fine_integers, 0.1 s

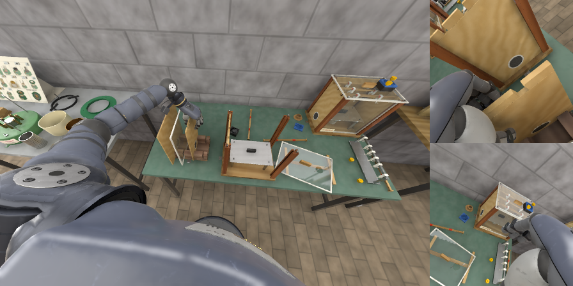R 497 -355 1382, 0 0 -100, 100 0 0, 96, tips 15 -12 123, 21 106 124, 4 106 125, -13 107 122, -28 104 102. L 527 308 957, -3 14 -99, -19 97 14, 24, tips 15 -27 125, 21 -66 125, 4 -66 125, -12 -67 122, -28 -69 109. Base. Head 21 56. Camera 116 25 1528, 52 20 -83, 36 -93 0
49690,-35507,138203,-22209,-22213,1,9600,1493,-1203,12306,2112,10564,12424,394,10632,12533,-1255,10668,12163,-2816,10435,10223,52739,30782,95749,2970,-31069,-2153,2417,1465,-2673,12456,2090,-6589,12510,387,-6590,12500,-1231,-6694,12211,-2781,-6894,10936,0,0,0,3650,9845

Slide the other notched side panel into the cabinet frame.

49685,-35541,138195,-22209,-22214,-1,9600,1492,-1200,12307,2113,10562,12425,393,10631,12533,-1256,10665,12164,-2816,10434,10224,52747,30764,95805,2975,-31077,-2153,758,1615,-3773,12406,2090,-5589,12410,387,-5540,12300,-1231,-7394,12111,-2781,-7594,10936,-3,0,3,3631,9845
